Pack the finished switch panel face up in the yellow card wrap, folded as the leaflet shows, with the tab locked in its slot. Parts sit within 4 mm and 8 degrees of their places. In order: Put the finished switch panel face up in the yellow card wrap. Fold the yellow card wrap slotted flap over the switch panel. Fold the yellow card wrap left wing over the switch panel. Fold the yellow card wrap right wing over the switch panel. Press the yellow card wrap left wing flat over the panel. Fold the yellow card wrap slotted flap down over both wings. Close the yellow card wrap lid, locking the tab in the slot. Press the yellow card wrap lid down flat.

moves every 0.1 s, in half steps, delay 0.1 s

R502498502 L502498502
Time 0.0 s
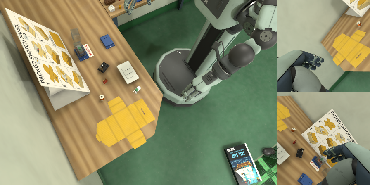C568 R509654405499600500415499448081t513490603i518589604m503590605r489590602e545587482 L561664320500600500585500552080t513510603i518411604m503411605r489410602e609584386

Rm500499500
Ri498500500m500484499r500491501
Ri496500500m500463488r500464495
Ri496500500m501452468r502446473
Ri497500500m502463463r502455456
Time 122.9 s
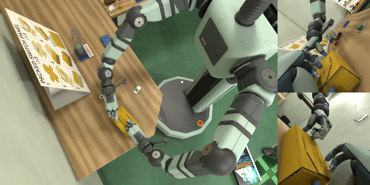C568 R486725308510587452519450415029t512510591i513567592m505536563r491534555e507657394 L503725296468587538555550433029t513490591i513432592m505463563r492466556e566642258

Lt499498499
Rt501502500
Rt502502499
hold
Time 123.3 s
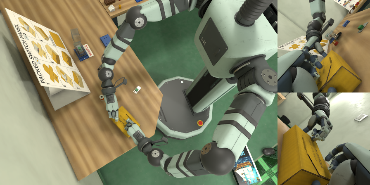C568 R486725307510587452519450415029t511510591i513567592m505536563r491534555e507657394 L503725297468587538555550433029t513489591i513432592m505463563r492466556e565642258

hold
Rt502501499
Lt500498500
hold
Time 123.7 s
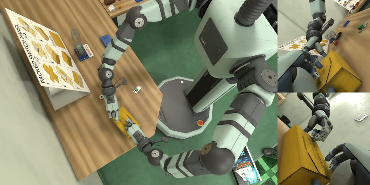C568 R486725307510587451519450415028t513512590i513567592m505536563r491534555e507657394 L503725297468587538555550433028t513489590i513432592m505463563r492466556e565642258

hold
hold
R500498506t501500500 L504498498
R496498512 L508496494t499499499
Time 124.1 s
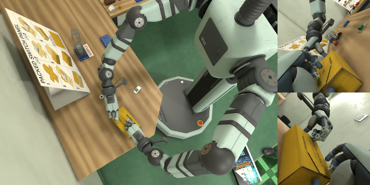C568 R486725307511587451519450415028t514512590i513567592m505536563r491534555e507657394 L503725297468587539555550433027t513488591i513432592m505463563r492466556e565642258

R489498518 L514498489
R489496518t499499500 L514496489t500501500
R496496512 L510496492
hold
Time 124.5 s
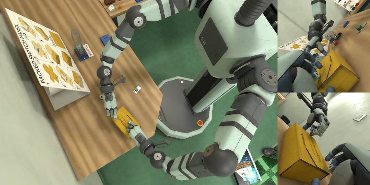C568 R484725310511587451519450415028t514511590i513567592m505536563r491534555e507657395 L505725294468587539555550433027t512488590i513432592m505463563r492466556e567642257

hold
hold
L502496498498478500500
L502494492498456498500
L502492488498440496500e531482481
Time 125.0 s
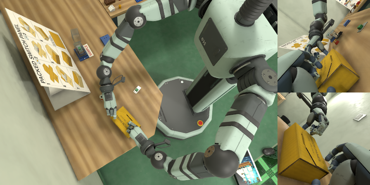C568 R484725310511587451519450415029t513511590i513567592m505536563r491534555e507657396 L505725293464587534563550440028t513488590i513432592m505463563r492466556e569639256

L503494486496432496500e529488483
L502494488496442498500
L502494490496458498500
L500496496498478500500
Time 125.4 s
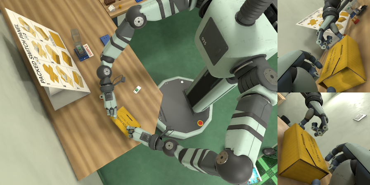C568 R484725310510587451519450415029t513511590i513567592m505536563r491534555e507658396 L505724289455588515583547471028t513488590i513432592m505463563r492466556e574637253

hold
R502498502 L502500502500500500500
hold
R504498504
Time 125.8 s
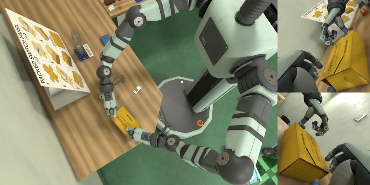C568 R484725310510587451519450415029t513511590i513567592m505536563r491534555e507658395 L505724289455588512585547476028t513488590i513432592m505463563r492466556e574637253

R508498508
R509500514
R508502512
R506504508
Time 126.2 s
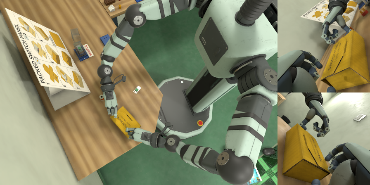C568 R485726312510587451519450415029t513511590i513567592m505536563r491534555e506656396 L505724289455588512585547476028t513488590i513432592m505463563r492466556e574637253

hold
hold
R504498502
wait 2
R502500502
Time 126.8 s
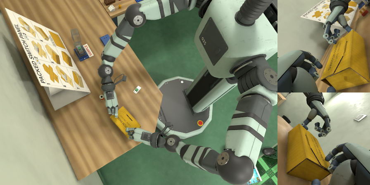C568 R485726312510587451519450415029t513511590i513567592m505536563r491534555e506656397 L505724289455588512585547476028t513488590i513432592m505463563r492466556e574637253

R502502502
hold
R502500502
R504500504
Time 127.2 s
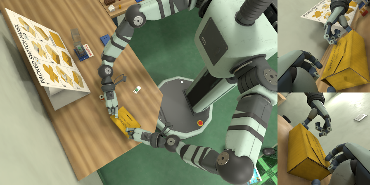C568 R485727312510587451519450415029t513511590i513567592m505536563r491534555e506657396 L505724289455588512585547476028t513488590i513432592m505463563r492466556e574637253

R504502504
R504502504
R504502504
R504502506
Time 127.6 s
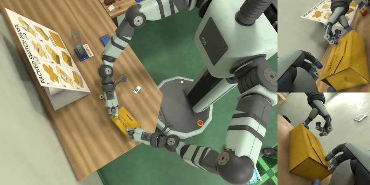C568 R486727312510587451519450416029t513511590i513568591m505536563r491534555e506657397 L505724289455588512585547476028t513488590i513432592m505463563r492466556e574637253

R506502506i500499500
hold
R506504504i500498500
Ri500497500
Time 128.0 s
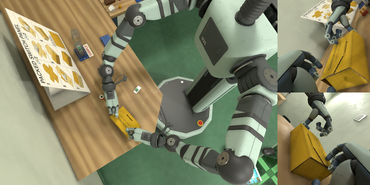C568 R486728313510586451519450416029t513511590i513569591m505536563r491534555e506657397 L505724289455588512585547476028t513488590i513432592m505463563r492466556e574637253

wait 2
R504506504i501496500
R504510504
R504512504i501495500
R504514504
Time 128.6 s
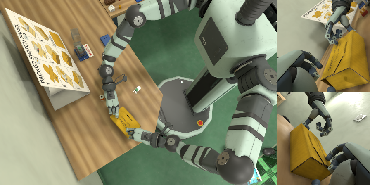C568 R486728313510586450519449416030t513511590i513570591m505536563r491534555e507658397 L505723289455588512585547476028t513488590i513432592m505463563r492466556e574637253

R504516504
Ri501494501
R506518506
Ri501493501
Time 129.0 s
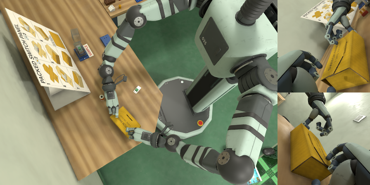C568 R486728312510586450519449416030t513511590i513570590m505536563r491534555e507659397 L505723289455588512585547476028t513488590i513432592m505463563r492466556e574637253

R508518506i501492501
R508518506
R510518508506500500500i501491501
R510520508i501490501
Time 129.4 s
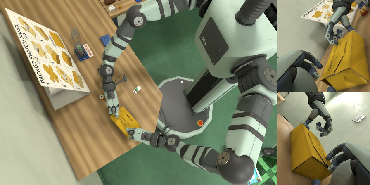C568 R486728313510585449519448417030t513511590i513570591m505536563r491534555e507659397 L505724289455588512585547476028t513488590i513432592m505463563r492466556e574637253

R512520508
R512520508i501489501
R512520508i502488500
Ri502487500
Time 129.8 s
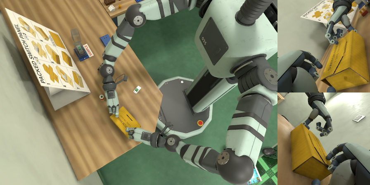C568 R486728313510586449518448416031t513511590i512572592m505536563r491534555e506658398 L505724289455588512585547476028t513488590i513432592m505463563r492466556e574637253

Ri502486499
Ri502485499
hold
Ri502485498
Ri502484498
R510518506 L504498506500498500500
R506512504i502484498 L511496514500494500500
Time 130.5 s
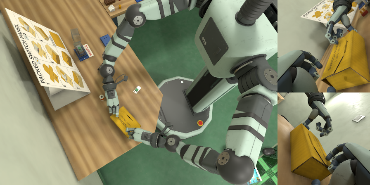C568 R486728313510586449518448416030t513511590i513570591m505536563r491534555e506658397 L505724289455588512585547476028t513488590i513432592m505463563r492466556e574637253

R504506504 L523494523500490500500
R502498504 L533492533500488500500
R496494498506498500500 L530492541498486500500
R485496483506496498500i501494499 L522494549498484500500
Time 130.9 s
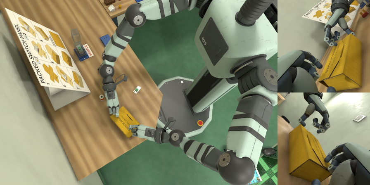C568 R486726312510587451519450416024t513511590i514559590m505536563r491534555e506656396 L511722294454588509587547483028t513488590i513432592m505463563r492466556e575639252

R483500481504496498500i500499500 L504498548500486500500
R490506492i500503501 L484504543500488500500
R500508500i499506502 L474508541500490500500
L475510535500492500500
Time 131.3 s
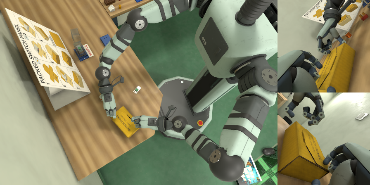C568 R483726309512587453520451415023t513511590i515556589m505536563r491534555e508661394 L510723304453588504588547492028t513488590i513432592m505463563r492466556e568645256

Ri498508503 L481514523
Ri498509503 L492516510
Ri498509503 L500514502
Ri499508502
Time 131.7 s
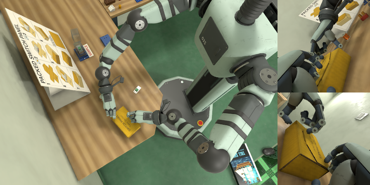C568 R483727310512587453520451415027t513511590i513564591m505536563r491534555e508661394 L506726308453588503588547494028t513488590i513432592m505463563r492466556e564648259

Ri499505501
hold
hold
hold
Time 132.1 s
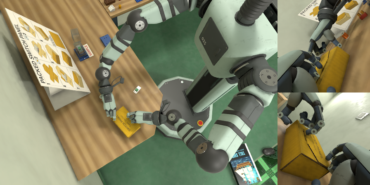C568 R483727309512588453520452415030t513511590i512571592m505536563r491534555e508661394 L506726308453588503588547494028t513488590i513432592m505463563r492466556e564649259

Ri500499500 L502500502
R502504502 L502504502
R502508502i500498500 L502510502
R504512502i500497500 L502512502
R504514502 L502512502
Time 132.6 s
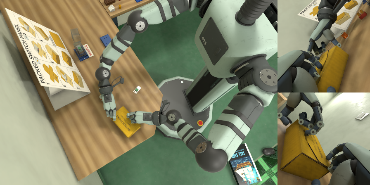C568 R483728309512587453520451415030t513511590i513571591m505536563r491534555e509663394 L506727308453588503588547494028t513488590i513432591m505463563r492466556e564649260

R504516502i500496500 L502514502
R504518502i501495501 L502516502
R504518502i501494501 L502518502498500498500i500502502
R504520504i501493501 L502518502i500503502
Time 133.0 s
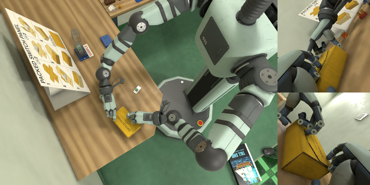C568 R483728309512587452520450416031t513511590i513571590m505536563r491534555e510665394 L506728308451587503587549495029t513488590i513430590m505463563r492466556e563651260

Ri501492502 L502518500i500503503
R504520502 L502520500i500504503
R502522502i501491502 L502520502
R500522500i501490502 L504520504i500505504
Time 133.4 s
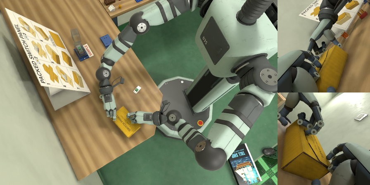C568 R483728309512586451520450416030t513511590i513571591m505536563r491534555e510666394 L506728308451587502587549495029t513488590i513430590m505463563r492466556e563652260

L506520504
R498524500i501490502 L506520506i500506504
R496524500i501490502 L506522506i500507503
R496524500 L506522508i501509503
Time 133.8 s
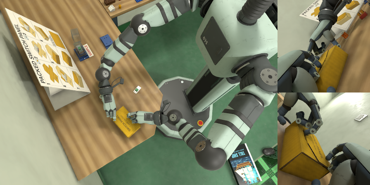C568 R483728308512586451521449416029t513511590i513569591m505536563r491534555e511667393 L507728308450587502587550496030t513488590i512428591m505463563r492466556e563653261

R496524500i500490502 Li501510502
R494524500 L504522508i501511501
L504522508i501512501
R494522502 Li502513500
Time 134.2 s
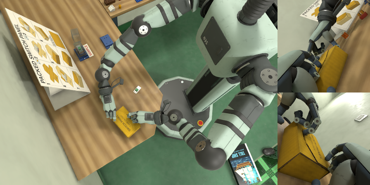C568 R483727308512586451521449416028t513511590i514566590m505536563r491534555e511669393 L507728308450587502586550496031t513488590i512427592m505463563r492466556e563653261

Ri499493502 L504522508i502514500
Li502513499
Ri498495503 Li502513499
Li502514499
Li502514499
R492522504i498496503 L506520508i502515498
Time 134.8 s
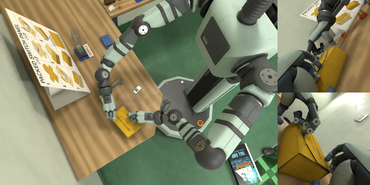C568 R483727308512586451521450416028t513511590i513566591m505536563r491534555e511668392 L507728308450587502587550496030t513488590i512429592m505463563r492466556e563653261

R492520502 L508520510
R492518500i498496503 L510520510i502515498
R492518500 L512522510i502516498
R494518500i498497503
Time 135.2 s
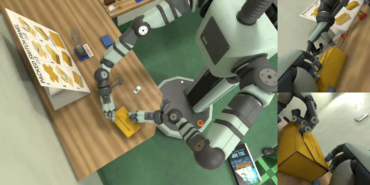C568 R482727307512587451521450416028t513511590i513566591m505536563r491534555e512669392 L507728309450587503587550496029t513488590i513430591m505463563r492466556e563654261

R494518500 L512520510
Ri498498503 L512520508i502517498
Li503517498
Ri498499502
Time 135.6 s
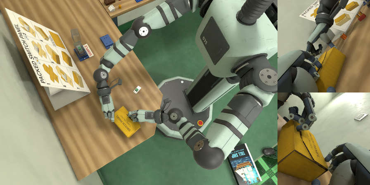C568 R481727307512587451521450416028t513511590i513567591m505536563r491534555e512670391 L508728310450587503587550496029t513488590i513431591m505463563r492466556e563654261

Li503517497
Li503518497
Ri498499502
R500516502i498499502 L510520504
R502510504 L508514502
R506502506i498499502 L504508498
R506492508i498499502 L506498496
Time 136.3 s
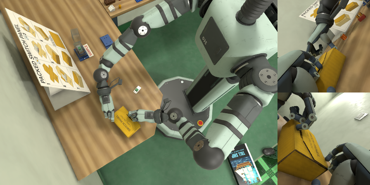C568 R481727308512587452521451415029t513511590i513568592m505536563r491534555e511667392 L507727310451587503587549495026t513488590i514436591m505463563r492466556e563653261

R506484510 L512488494
R508478512i498498500 L521480481498504496500i501507499
R507480514i500500498 L527476467500508496500i498491502
R506488510 L528480457500512496500i497486503
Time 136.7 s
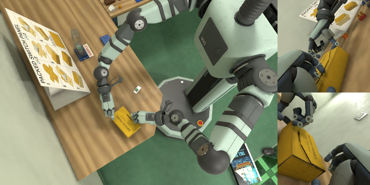C568 R482724310512588453520452415028t513511590i513567593m505536563r491534555e507658394 L511724305454589503588546492021t513488590i515446589m505463563r492466556e568646257

Ri500501498 L520484455500514498500i498487502
L502494454500514498500
L484504455500516498500i499497500
L475508461498516498500i500498500
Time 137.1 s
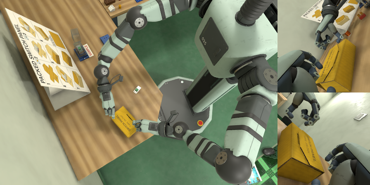C568 R482723310512588453520452415029t513511590i513568592m505536563r491534555e507658395 L511722295456589508588545482027t513488590i513433591m505463563r492466556e574637253

L475508471498514500500i500499500
L479508481500510500500
L486506487500506500500
L494502494
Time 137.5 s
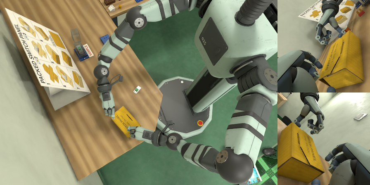C568 R482723310512588453520452415029t513511590i513568592m505536563r491534555e507658395 L506724289457590511586544475028t513488590i513432591m505463563r492466556e573635254

hold
L500498502500500500500
hold
hold
R504500502 L496498502500500502500
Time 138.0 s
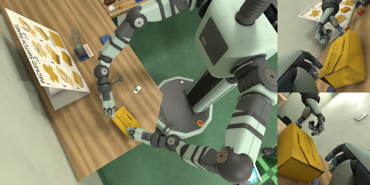C568 R482723310512588453520452415029t513511590i513568592m505536563r491534555e507658395 L506724289457590512586544475028t513488590i513432591m505463563r492466556e573635254

R506502500 L492500502
R508504498498502500500 L486500499502498502500
R508504498 L482500499502498504500
R508506500 L484504499
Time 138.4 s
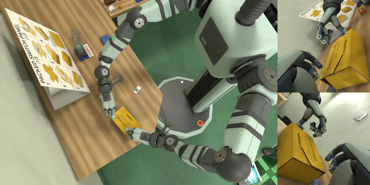C568 R483724309512587453520451415029t513511590i513568592m505536563r491534555e507658394 L504724289456589512586545476028t513488590i513432591m505463563r492466556e572636254

R508504500498500500500 L488506500500500502500
R506502500 L494508500
R506500502 L500506502
L502502502
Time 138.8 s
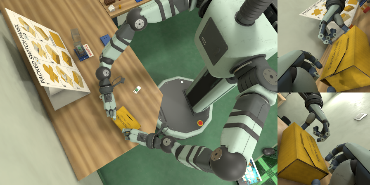C568 R484725309512587452519451415029t513511590i513568592m505536563r491534555e508659394 L501726288455588512585547476028t513488590i513432591m505463563r492466556e570638255

R502498502
hold
hold
L502500502
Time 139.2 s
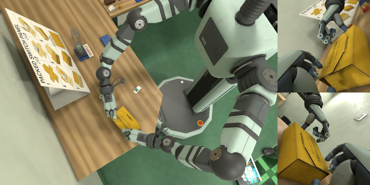C568 R484726309512587452519451415029t513511590i513568592m505536563r491534555e508660394 L501726288455588512585547476028t513488590i513432591m505463563r492466556e570639255

L502504502
L500510502
L500512502
L502512502500500500500
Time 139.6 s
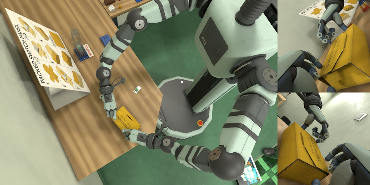C568 R484725309512587452519451415029t513511590i513568592m505536563r491534555e508660394 L501727288454588512585548476028t513488590i513432590m505463563r492466556e570640255

L502514502
L502516502i500501502
hold
hold
